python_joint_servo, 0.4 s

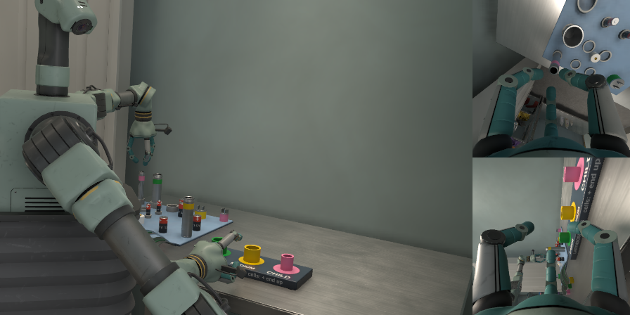R joints 42 38 -92 126 -37 -52 -44, 433 31 97, 70 71 0, -36 35 -87, 61, tips 0 -39 146, 33 19 146, -33 19 146. L joints 107 81 -100 40 -130 107 -154, 336 807 173, 7 12 -99, 19 -97 -11, 30, tips 0 23 147, 20 -12 146, -20 -12 146. Torso joints 435. Base. Camera 33 -1167 520, 31 94 -16, 95 -30 8
right.servo_j([0.731, 0.655, -1.599, 2.205, -0.645, -0.915, -0.765])
right.gripper.move(0.061)
right.move_thumb(0.000, -0.039, 0.146)
right.move_index(0.033, 0.019, 0.146)
right.move_middle(-0.033, 0.019, 0.146)
left.servo_j([1.868, 1.406, -1.751, 0.704, -2.275, 1.875, -2.689])
left.gripper.move(0.030)
left.move_thumb(0.000, 0.023, 0.147)
left.move_index(0.020, -0.012, 0.146)
left.move_middle(-0.020, -0.012, 0.146)
torso.move(0.435)
base.move(0.000, 0.000, 0.000)

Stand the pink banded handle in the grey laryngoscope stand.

right.servo_j([0.730, 0.654, -1.599, 2.204, -0.647, -0.914, -0.764])
right.move_index(0.034, 0.019, 0.146)
right.move_middle(-0.034, 0.019, 0.146)
left.servo_j([1.733, 1.422, -1.737, 0.720, -2.140, 1.745, -2.618])
left.gripper.move(0.031)
